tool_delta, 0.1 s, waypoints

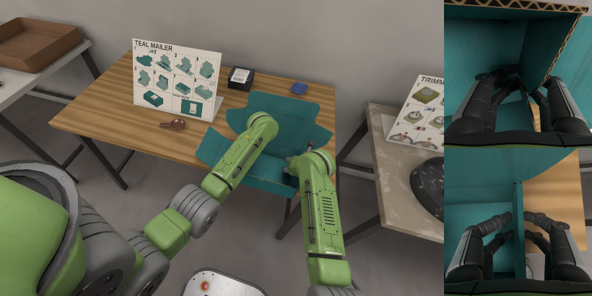R 281 674 408, 17 86 49, 94 0 -34, 16, tips 18 -17 144, 18 15 144, -18 16 144, -18 -14 144. L 64 705 461, -22 96 15, -91 -26 32, 0, tips 18 9 147, 18 -4 144, -18 -3 144, -18 10 147. Base. Camera 1500, 0 80 60, 100 0 0

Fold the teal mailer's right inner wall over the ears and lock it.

R506504509499511500484t500507498i500487495m500488496r500511496 L504498509500500500500t500484492i500517492m500517491r500475487 B500500500
